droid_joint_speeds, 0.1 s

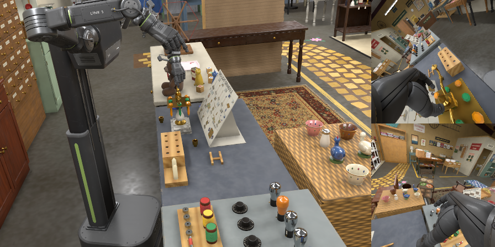R joints 3 113 9 111 101 -49 64, 502 -359 623, 21 44 -87, 90 -44 0, 53, tips 12 -5 104, 12 84 105, 5 37 62, -8 34 55, -18 33 50. L joints 59 76 -93 123 77 -31 -20, 368 210 262, 0 0 -100, -43 90 0, 24, tips 12 -14 104, 13 -65 106, 6 -37 62, -8 -34 55, -18 -33 50. Torso joints 920. Base. Camera 762 -1557 961, -18 87 -46, 98 17 -7

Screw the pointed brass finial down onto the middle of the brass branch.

[-0.01, 0.00, 0.01, 0.00, 0.00, 0.00, 0.00, 0.35, 0.000, 0.000, 0.000, 0.000, 0.000, 0.000, 0.000, 0.000, 0.000, 0.000, 0.000, 0.000, 0.000, 0.000, 0.000, 0.00, 0.00, 0.00, -0.01, 0.01, 0.00, 0.00, 0.62, 0.000, 0.050, 0.005, 0.010, -0.059, 0.005, -0.005, -0.010, 0.090, 0.000, 0.000, 0.000, 0.000, 0.000, 0.000, 0.000, 0.000, 0.000, 0.00]
